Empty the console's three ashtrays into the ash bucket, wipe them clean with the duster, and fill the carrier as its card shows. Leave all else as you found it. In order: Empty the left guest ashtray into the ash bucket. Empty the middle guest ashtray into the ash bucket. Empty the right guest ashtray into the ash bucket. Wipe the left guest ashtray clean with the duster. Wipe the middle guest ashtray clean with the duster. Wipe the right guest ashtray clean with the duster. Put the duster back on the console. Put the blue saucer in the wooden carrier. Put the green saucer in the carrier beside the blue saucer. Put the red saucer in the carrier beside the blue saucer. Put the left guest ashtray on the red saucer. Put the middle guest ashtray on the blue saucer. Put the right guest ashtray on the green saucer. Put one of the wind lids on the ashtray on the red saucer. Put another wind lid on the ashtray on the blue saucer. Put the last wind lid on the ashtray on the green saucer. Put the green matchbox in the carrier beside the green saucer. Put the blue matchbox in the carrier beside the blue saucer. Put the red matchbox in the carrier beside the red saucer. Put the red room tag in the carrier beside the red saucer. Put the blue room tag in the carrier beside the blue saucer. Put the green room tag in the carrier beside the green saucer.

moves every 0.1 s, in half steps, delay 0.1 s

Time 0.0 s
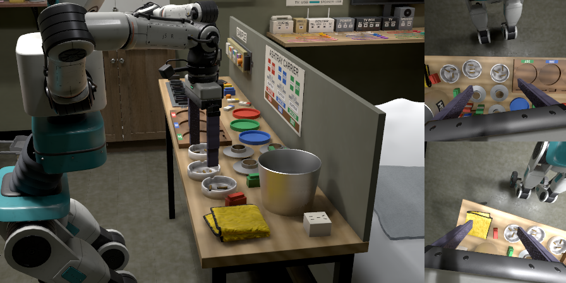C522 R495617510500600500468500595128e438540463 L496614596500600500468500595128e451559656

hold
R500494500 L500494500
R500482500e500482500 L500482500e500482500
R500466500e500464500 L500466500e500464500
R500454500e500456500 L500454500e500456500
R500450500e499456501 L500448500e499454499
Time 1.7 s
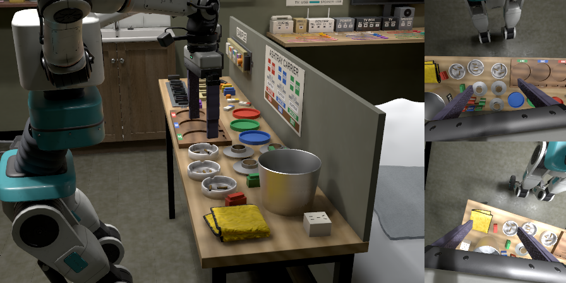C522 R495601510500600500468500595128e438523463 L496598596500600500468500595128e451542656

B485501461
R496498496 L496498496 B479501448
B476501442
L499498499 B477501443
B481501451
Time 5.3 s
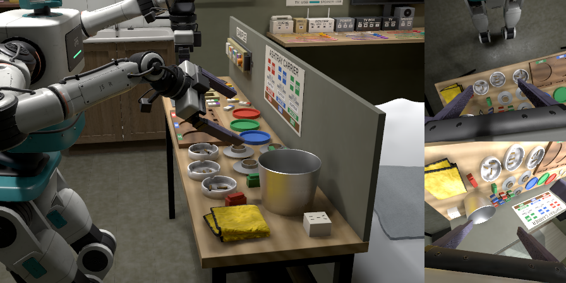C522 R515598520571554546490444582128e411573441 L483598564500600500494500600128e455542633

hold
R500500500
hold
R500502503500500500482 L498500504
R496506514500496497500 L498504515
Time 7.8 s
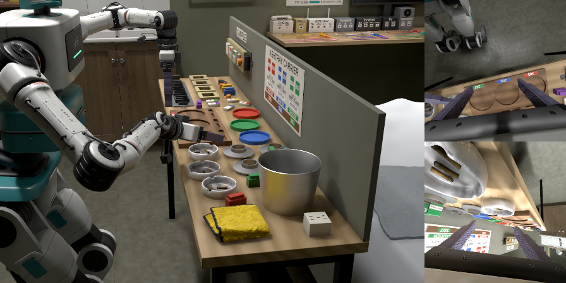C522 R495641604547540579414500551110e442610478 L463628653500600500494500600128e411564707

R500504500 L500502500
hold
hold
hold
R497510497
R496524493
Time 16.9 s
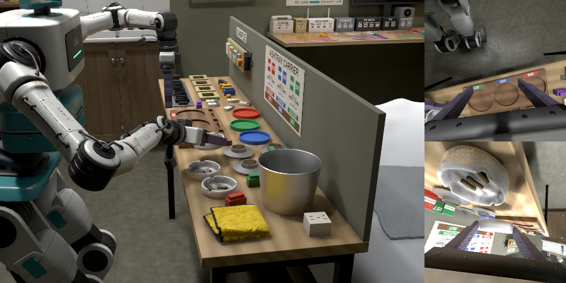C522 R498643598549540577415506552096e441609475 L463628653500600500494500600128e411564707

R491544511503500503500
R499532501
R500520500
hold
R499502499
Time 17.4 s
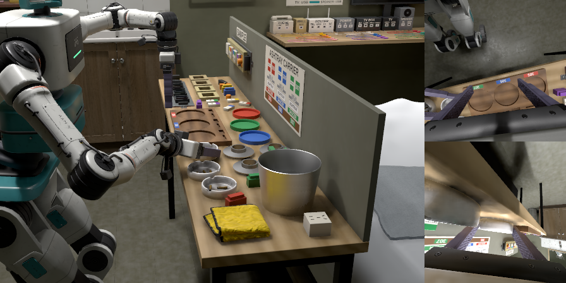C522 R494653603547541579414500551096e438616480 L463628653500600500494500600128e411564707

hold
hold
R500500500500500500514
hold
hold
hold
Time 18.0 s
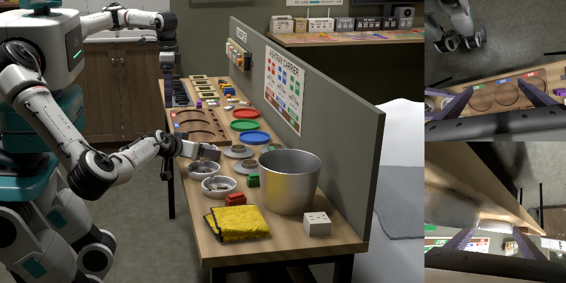C522 R494654603547541579414500551109e438616480 L463628653500600500494500600128e411564707

R500498500
R500490500
R501476499
R500452494499500501500
R501436483497500503500
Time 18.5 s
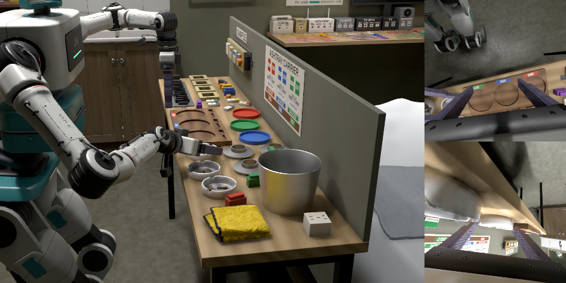C522 R494650603547541579414500551110e439615479 L463628653500600500494500600128e411564707

R501450450490500507500e525426456
R501474418484500509500
R504492402481500512500
R502502398480498513500
R503504405481498512500
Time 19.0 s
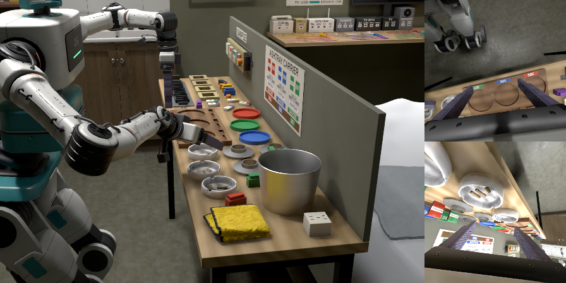C522 R495640584543554572414500551110e443596466 L463628653500600500494500600128e411564707

R503506419482500510500
R500510446488500508500
R500512470494500503500
R502510487
R502504496499500501500
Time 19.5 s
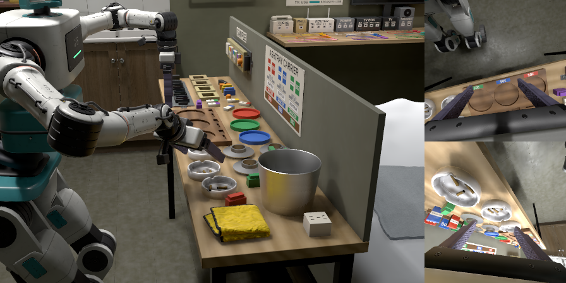C522 R495643568539564566414500551110e439583457 L463628653500600500494500600128e411564707

hold
hold
hold
R501512501
R503526503
R503538503
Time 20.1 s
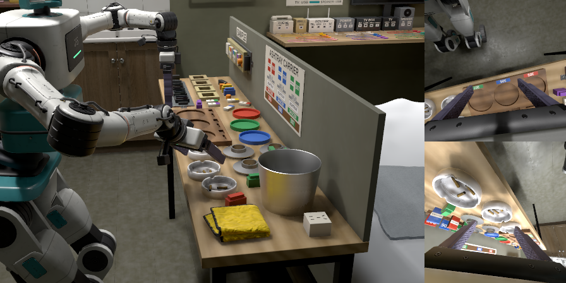C522 R495644568539564566414500551110e439583457 L463628653500600500494500600128e411564707

R501542504
R500538503e502518509
R500528500e501510504
R501516499e501502501
hold
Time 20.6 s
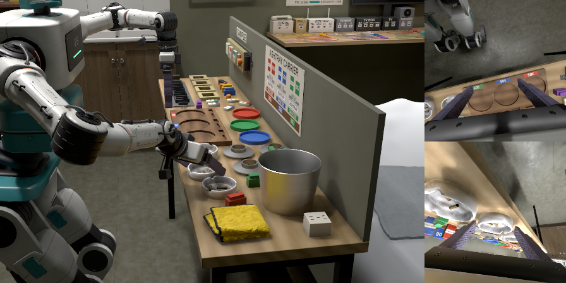C522 R496654569539564566414499551110e439588459 L463628653500600500494500600128e411564707

R500500500
R500500500499500499460
R500500500500500500460
R499500501500500500460
hold
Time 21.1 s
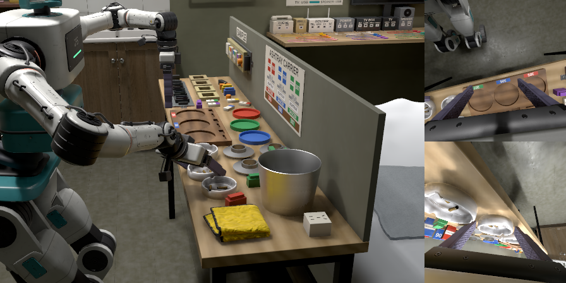C522 R496654569539564566414500551110e440588460 L463628653500600500494500600128e411564707

hold
R500500500500500500460
R500498500500500500490
R500498500500500500490
R500500500500500500490
hold
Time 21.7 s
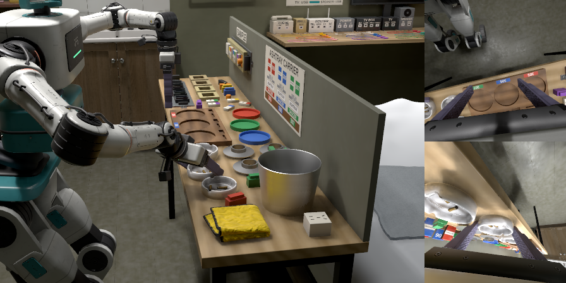C522 R495654569539564566414500551096e440588460 L463628653500600500494500600128e411564707

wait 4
R500486500
R503470497501500499500
R515448489499500493500
R528434477498500486500
R547434463495500477500
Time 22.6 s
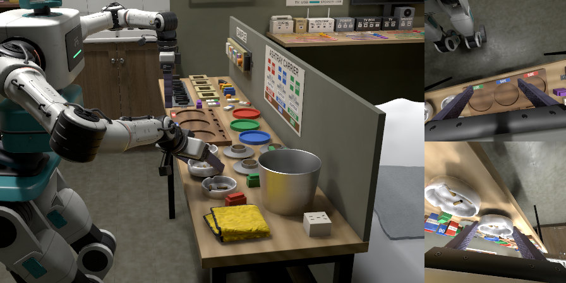C522 R497648568541564565414502551096e439585458 L463628653500600500494500600128e411564707

R563440451494502470500
R569444445495502464500
R569444443495502464500
R568446444493502466500
R566444445493502466500
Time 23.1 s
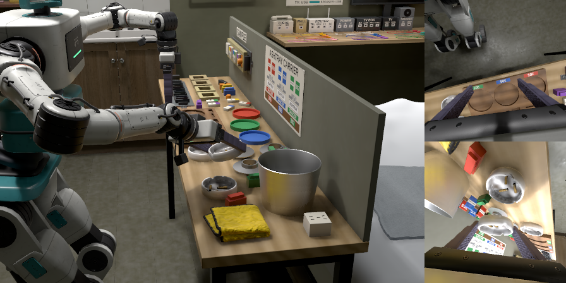C522 R513631555558553562419528551096e433579452 L463628653500600500494500600128e411564707

R568444447493502463500
R566444445493502463500
R566444445493502466500
R565444444493502466500
R566442445495502464500
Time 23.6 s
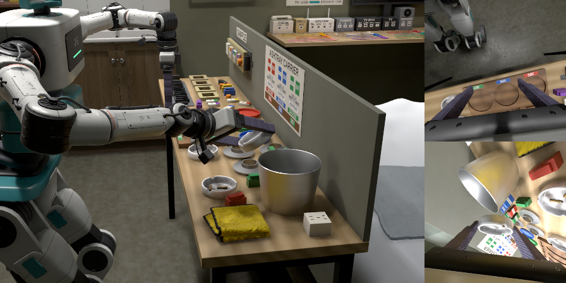C522 R532616540573535558434557549096e429578449 L463628653500600500494500600128e411564707

R565448447493502466500
R561474451496502471500
R550502457497502479500
R533520471496502487500
R515522487496500493500
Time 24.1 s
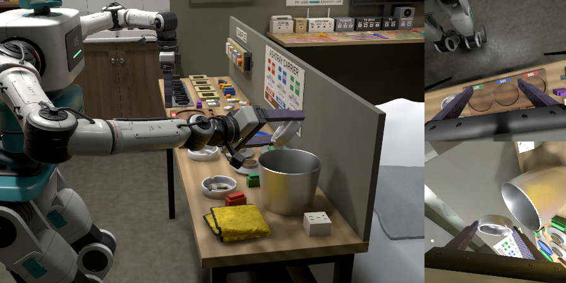C522 R548607526581515556454576546096e430584451 L463628653500600500494500600128e411564707

R504514496480496483500
R501506499456494469500
R500500500437490457500
R499498501425488449500
R500496500422488446500
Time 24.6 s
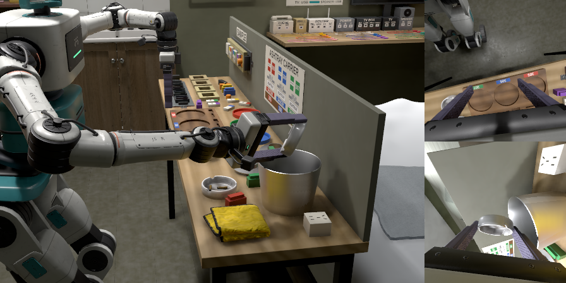C522 R550611524582514556472594517096e430588452 L463628653500600500494500600128e411564707

R500498500422486446500
R500500500421486445500
R500500500422486446500
R500500500433488453500
R500498500448492463500
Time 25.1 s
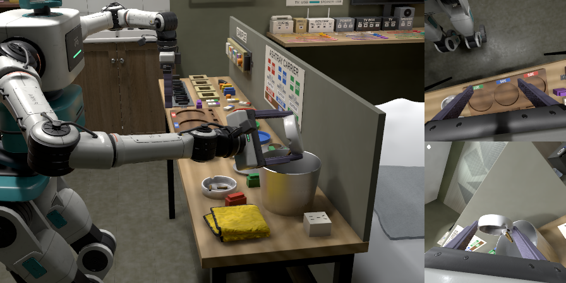C522 R550611524582514556524580445096e429589452 L463628653500600500494500600128e411564707

R500500500471496480500
R500498500
hold
R500500500500500500500
hold
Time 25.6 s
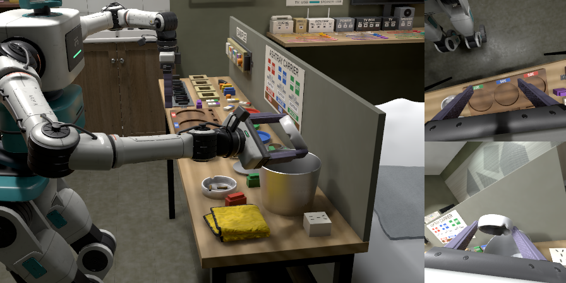C522 R551611524582514556539559429096e429590452 L463628653500600500494500600128e411564707

R500498500
hold
hold
R500500500522504515500
R500500500547508531500
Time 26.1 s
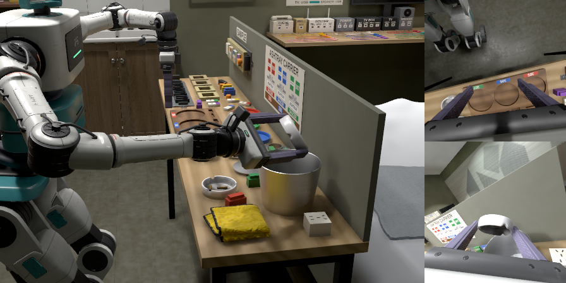C522 R551611524582514556538561430096e429590452 L463628653500600500494500600128e411564707

R500498500564510542500
R499500501575512551500
R500500500578514554500
R500498500578514554500
R500498500579512555500
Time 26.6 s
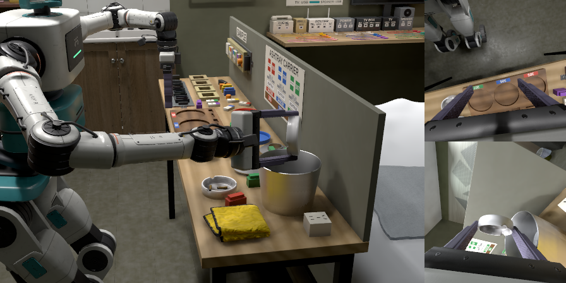C522 R551611524582514556494599484096e430589452 L463628653500600500494500600128e411564707

R500498500578512554500
R499500499567512544500
R497498500553510535500
R497488503530504521500
R491478508510500508500
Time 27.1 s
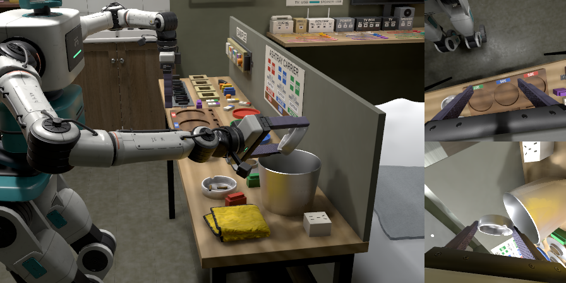C522 R550610524582514556456578545096e430588452 L463628653500600500494500600128e411564707

R475476523502500509500
R457482536501500516500
R447508545503498524500
R438540551506498530500
R436554552507498532500
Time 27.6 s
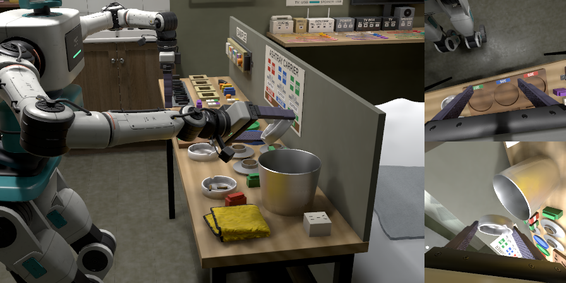C522 R540609533579524557444568548096e429579449 L463628653500600500494500600128e411564707

R435556553507498534500
R436554555507498534500
R436552555505498533500
R435552553505498533500
R435552553507498534500
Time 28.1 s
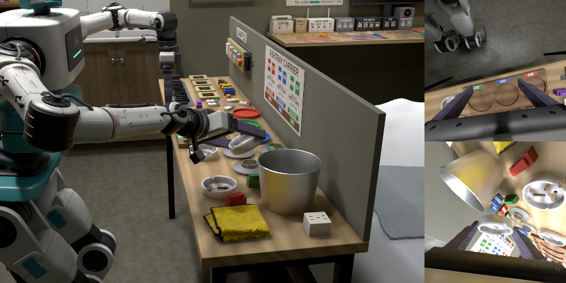C522 R522624547567545559426544551096e431577450 L463628653500600500494500600128e411564707

R435552553507496534500
R436552552507498534500
R435552553507498532500
R434554552507498532500
R440554546506498530500
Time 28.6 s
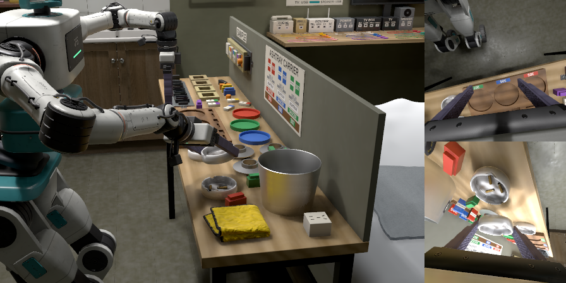C522 R504639562549559564415515551096e436580454 L463628653500600500494500600128e411564707

R450556540504498526500
R470552524
R490544507501500504500
R500530500
R501518499
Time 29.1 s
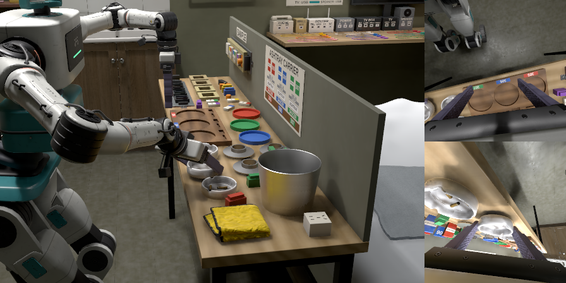C522 R495653569539564566414500551096e440586459 L463628653500600500494500600128e411564707

R500508500
hold
hold
R500498500500500500514
hold
hold
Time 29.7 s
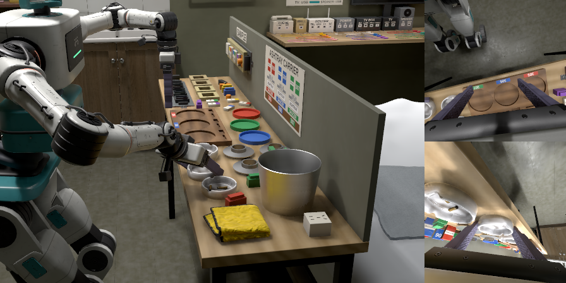C522 R496654569539564566414500551096e440588460 L463628653500600500494500600128e411564707

R500500500
R500500500
R500488500
R500472500
R502452496497498500500e506464495
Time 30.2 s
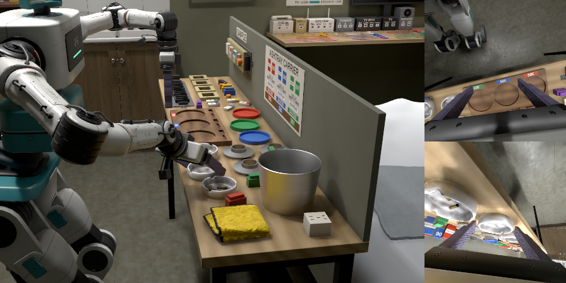C522 R495652569539564566414500551110e440587459 L463628653500600500494500600128e411564707

R502442493492496500500e510446493
R503458489480490499500e518450505
R504484483470486497500e523456514
R502498482468484497500
R502502482466484498500
